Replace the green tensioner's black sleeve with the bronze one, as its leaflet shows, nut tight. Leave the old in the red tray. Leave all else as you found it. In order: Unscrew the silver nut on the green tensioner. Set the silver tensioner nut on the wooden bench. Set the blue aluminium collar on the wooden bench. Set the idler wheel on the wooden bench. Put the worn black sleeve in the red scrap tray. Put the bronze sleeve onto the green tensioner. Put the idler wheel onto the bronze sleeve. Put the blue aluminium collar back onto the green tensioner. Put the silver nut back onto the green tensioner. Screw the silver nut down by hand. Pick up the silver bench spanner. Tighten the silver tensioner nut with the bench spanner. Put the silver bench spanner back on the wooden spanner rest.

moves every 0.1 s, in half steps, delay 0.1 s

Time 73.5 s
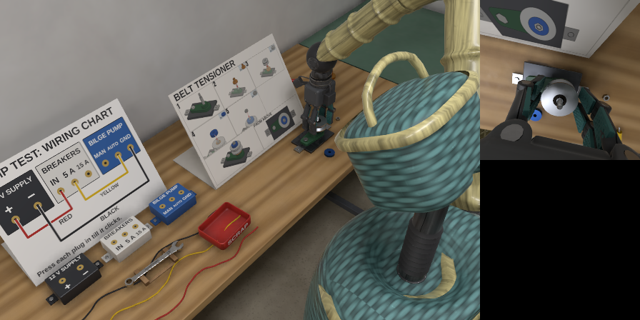C544 R549745545500600500575500566053e607602482

R501500498500500500490
R498500499500500500490
R498500499500500500490
hold
hold
R501500498
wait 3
R500484500
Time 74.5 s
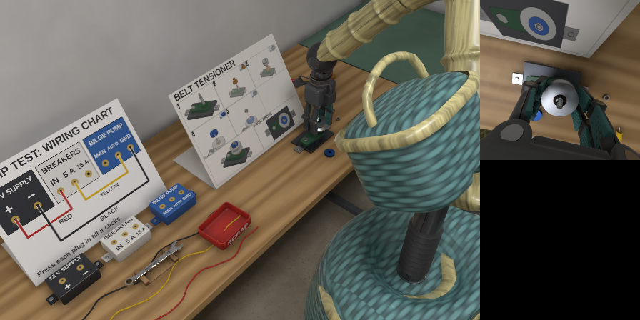C544 R549745544500600500575500566053e607602482

R500468500e518492489
R498454499
R499452498
R498452499
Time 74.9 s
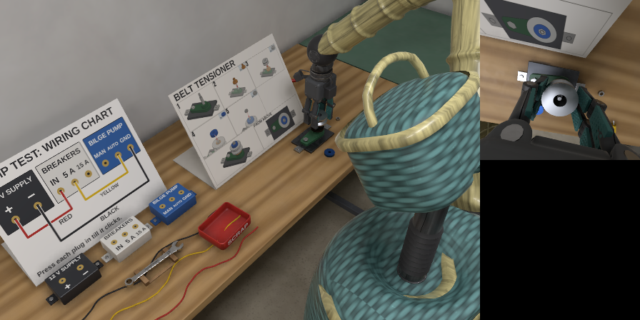C544 R549738544500600500575500566053e610600480

R502454499
R519466491
R538480484
R562500474
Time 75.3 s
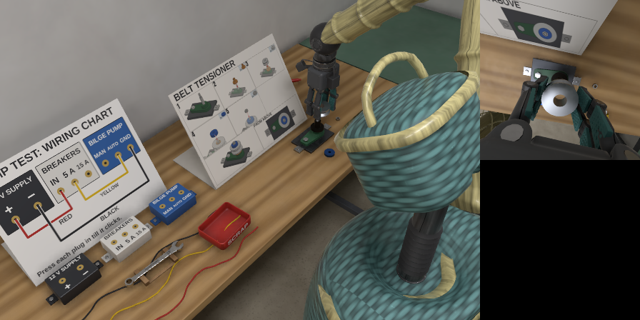C544 R552730543500600500575500566053e613596475

R579516467e559494478
R577536466
R562552474
R538568484
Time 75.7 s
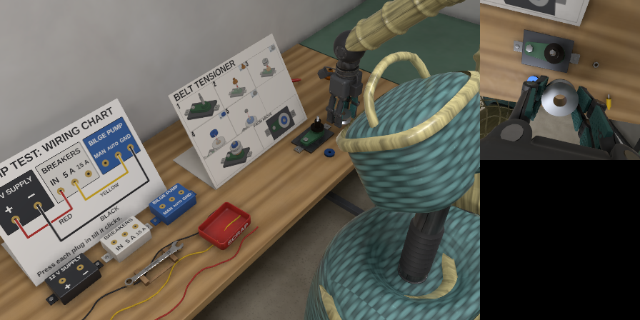C544 R567735537499600500575500566053e624595471

R515576492
R505570497e478528539
R501554498
R501534498
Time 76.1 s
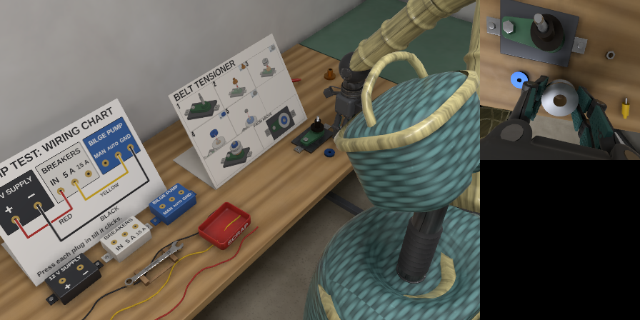C544 R571751536500600500575500566053e622600477

R499520498500500500519
R499510498
hold
hold
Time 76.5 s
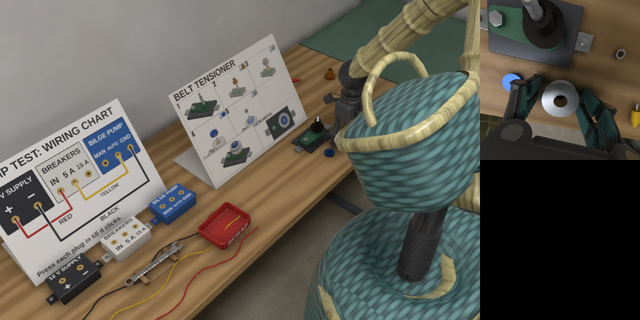C544 R571755536500600500575500566072e620602480

hold
R498498499
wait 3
R500484500
R500466500
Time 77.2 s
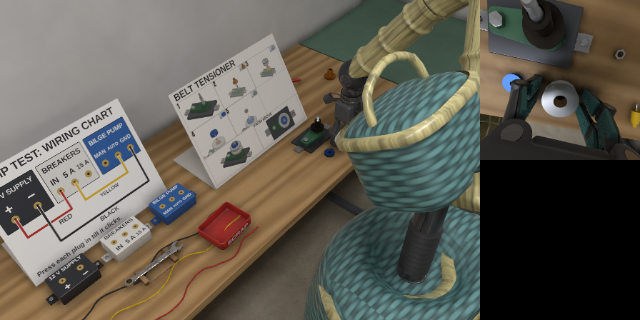C544 R571755536500600500575500566072e620602480

R501444498
R499430498
R489424503e523476463
R474428509500498500468e514482473
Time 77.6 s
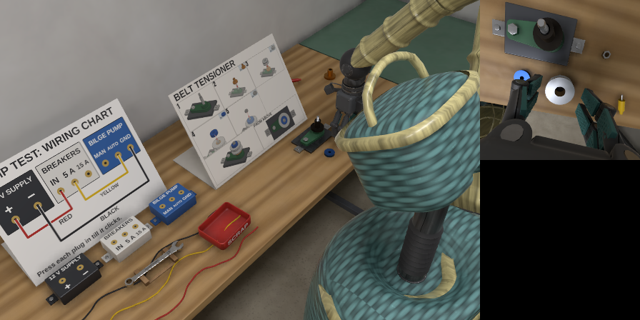C544 R571744536500600500575500566072e624598474

R453448519e485490494
R431468528e459500513
R423488529e446510526
R427498529e448514528
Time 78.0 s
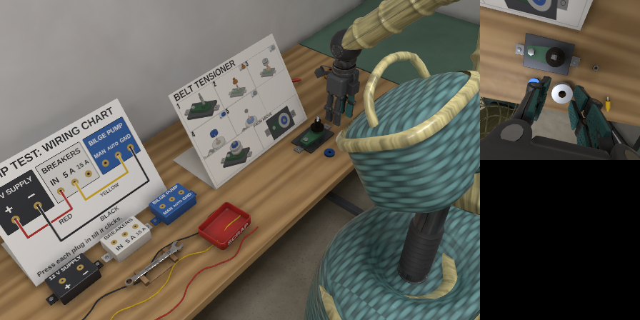C544 R561733539500600500575500566039e621595472

R448502520e460512524
R467502513e477508516
R484500506e491504508
Re499502502
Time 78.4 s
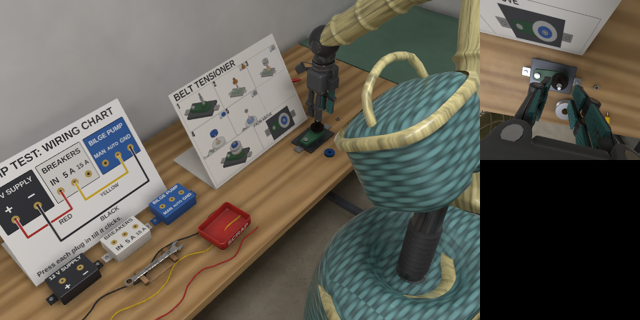C544 R550733544500600500575500566040e612598477

hold
hold
R499514498
R499532498
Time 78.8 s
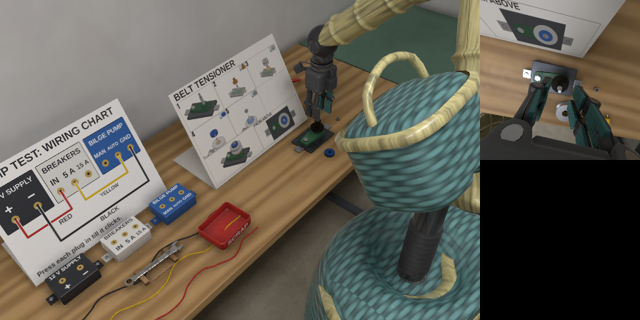C544 R549733545500600500575500566040e612598477

R500544500
R500546500
R500536500
R498524499
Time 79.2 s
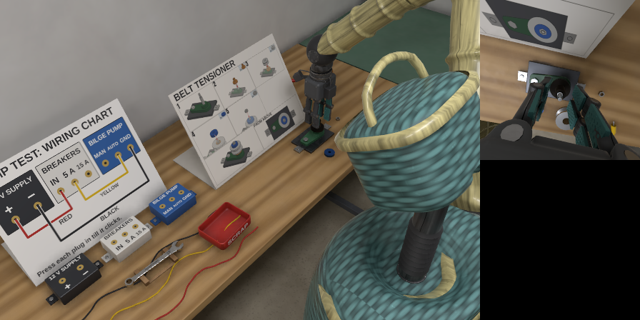C544 R549741544500600500575500566040e609601481

R499510498
hold
R500498500
R500500500500500500460
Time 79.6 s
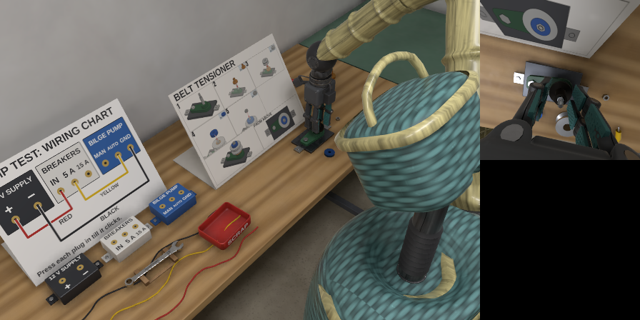C544 R549744544500600500575500566040e608602482

hold
hold
hold
hold
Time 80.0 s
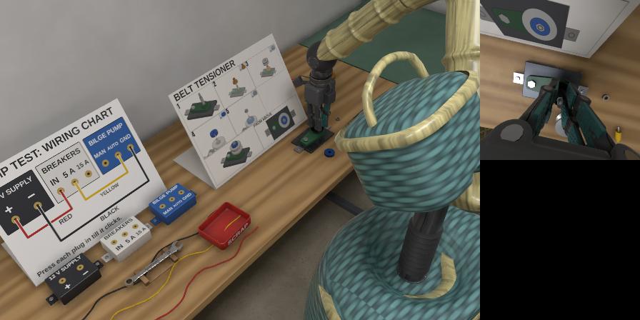C544 R549745544500600500575500566016e608602482

hold
R498482499
R498464499e517488484
R501452498e521484479
R501448498e519482478
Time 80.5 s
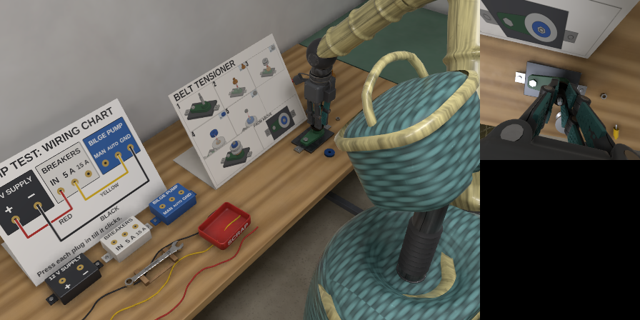C544 R549741544500600500575500566016e609601481

R500448500e517482478
R499450498e515482477
R494456484e510480474
R487464467e502478471
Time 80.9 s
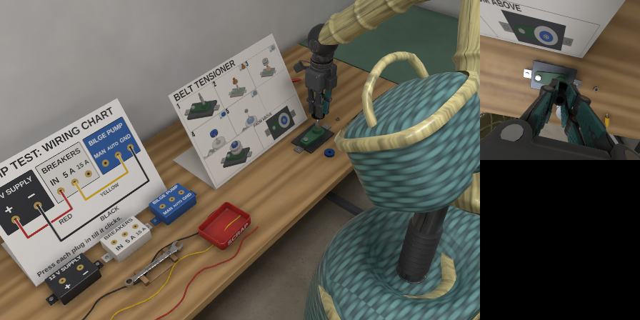C544 R549730544500600500575500566016e613597476

R474480440501498498500e491472468
R462492418
R450500408500496500500
R441500410499494502500
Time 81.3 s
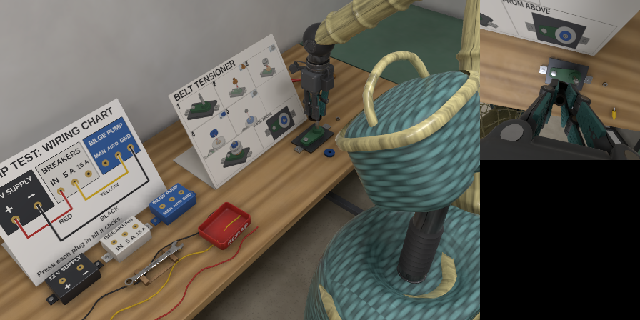C544 R544726533501600500574499567016e611591469

R434504412
R431506415498496499500e449484476
R426504418498494499500e447486480
R426504418e446488478
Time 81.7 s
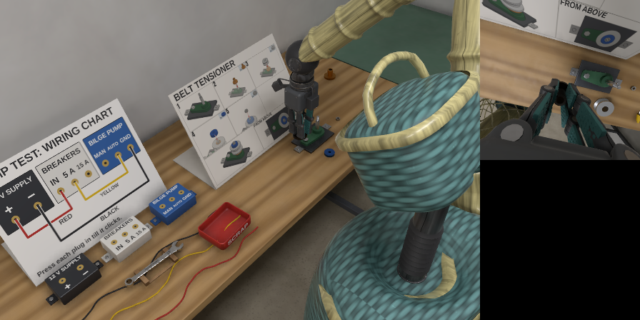C544 R530727514500600501572499569016e600586462

R426504418499496502500e443488475
R427504416499496502500e441490474
R426504418499496502500e441490474
R426504418499496502500e441494474
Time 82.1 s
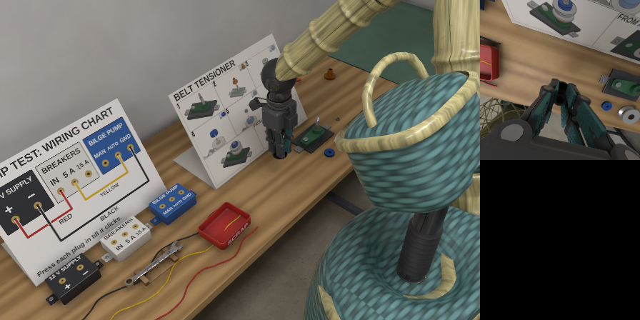C544 R515728496501600501570499572016e587583456

R428504418498496501500
R426504418498496501500
R426504418500494500500
R426504418500494500500
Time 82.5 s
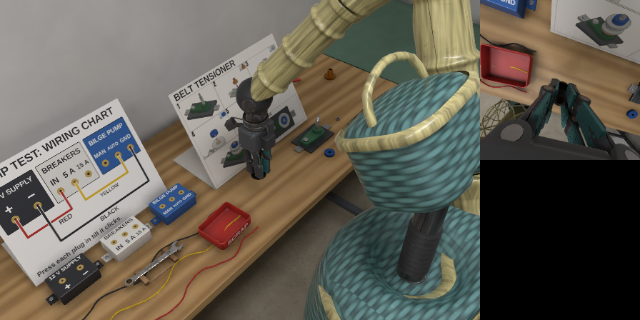C544 R499729479500600500568500574016e573581449

R427504416
R429506421498496501500
R437520431e442512483
R451534448499496502500e444518492
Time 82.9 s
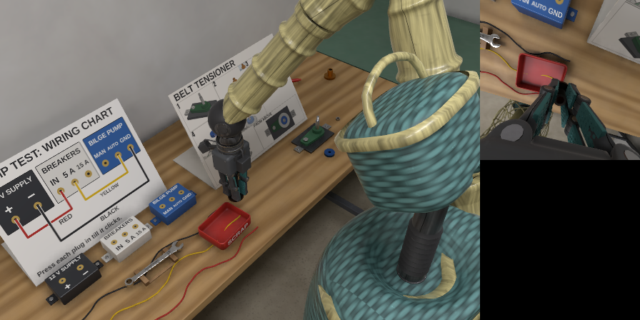C544 R484730461501600501565499576016e558581440

R471540471499498502500
R490534491
R498520499
hold
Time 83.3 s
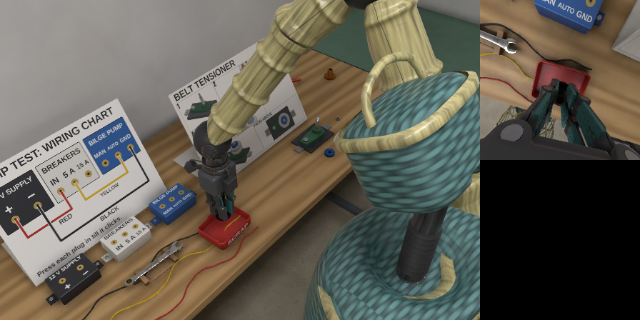C544 R477738454500600500564499577016e548585439

hold
hold
R502516501
R502536501500498500500
